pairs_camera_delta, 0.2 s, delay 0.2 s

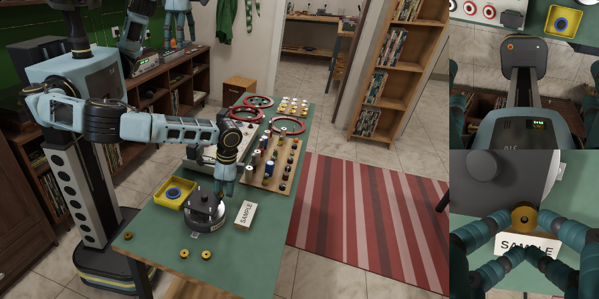R 1 138 829, -3 83 56, 17 -55 82, 18, tips 19 -17 130, 19 18 130, -19 7 127, -19 -6 127. L -135 -337 800, -3 83 56, -19 55 -82, 112, tips 19 66 131, 19 -66 131, -19 -66 131, -19 66 131. Base. Camera 680, 3 -83 -56

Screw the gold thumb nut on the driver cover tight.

R: position x=+0 y=+0 z=-1 rotation rx=-0.3 ry=+2.0 rz=+1.4 grip=+12 thumb thumb_x=+0 thumb_y=-7 thumb_z=+0 index index_x=+0 index_y=+7 index_z=+0 middle middle_x=+0 middle_y=+9 middle_z=+1 ring ring_x=+0 ring_y=-9 ring_z=+1 | L: position x=+0 y=+0 z=+0 | base forward=+0 left=+0 turn_left=+0.0
